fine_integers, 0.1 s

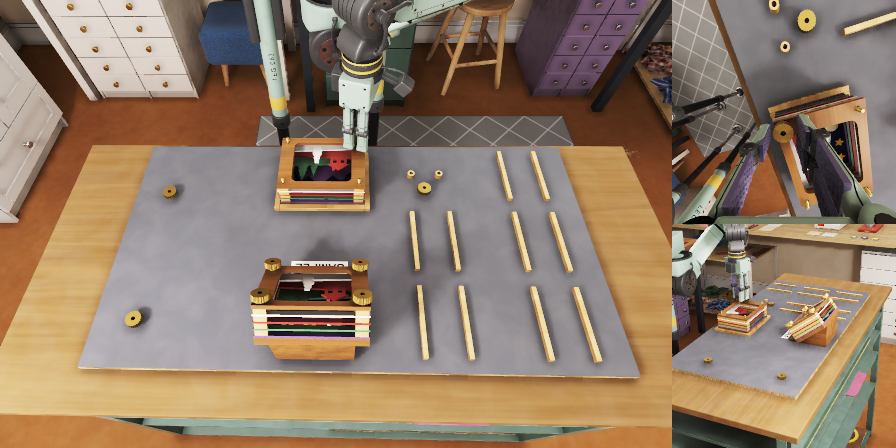R 474 -10 958, 0 0 -100, 86 -51 0, 32. Base. Camera 997 -160 1508, -52 10 -85, 22 98 -2
47407,-988,95779,27228,15612,59,3232,0,0,0

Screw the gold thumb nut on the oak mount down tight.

47408,-987,95779,24541,19576,66,1437,-9,4,0
